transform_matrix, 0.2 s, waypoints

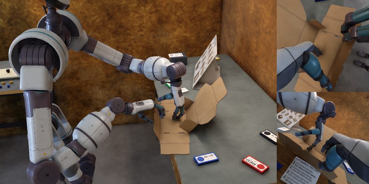R 513 -50 96, 45 20 -87, 86 16 49, 41, tips 20 30 153, 30 91 155, 6 91 154. L 592 87 65, -49 39 -78, -61 48 63, 119, tips 21 14 152, 30 -125 155, 6 -130 154. Base. Camera 487 -1345 946, -4 88 -47, 100 0 -7
right matrix: -0.239 0.858 0.454 0.513 0.966 0.164 0.198 -0.050 0.095 0.486 -0.869 0.096; gripper: 0.041; thumb: 0.020 0.030 0.153; index: 0.030 0.091 0.155; middle: 0.006 0.091 0.154
left matrix: -0.624 -0.611 -0.488 0.592 -0.782 0.484 0.393 0.087 -0.003 0.627 -0.779 0.065; gripper: 0.119; thumb: 0.021 0.014 0.152; index: 0.030 -0.125 0.155; middle: 0.006 -0.130 0.154
base: 0.000 0.000 0.000

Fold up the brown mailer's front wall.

right matrix: -0.219 0.813 0.539 0.472 0.967 0.109 0.228 -0.066 0.127 0.571 -0.811 0.092; gripper: 0.060; thumb: 0.021 0.017 0.154; index: 0.030 0.099 0.155; middle: 0.006 0.099 0.154
left matrix: -0.619 -0.586 -0.523 0.590 -0.785 0.464 0.409 0.091 0.003 0.664 -0.748 0.053; index: 0.030 -0.130 0.154; middle: 0.002 -0.155 0.149
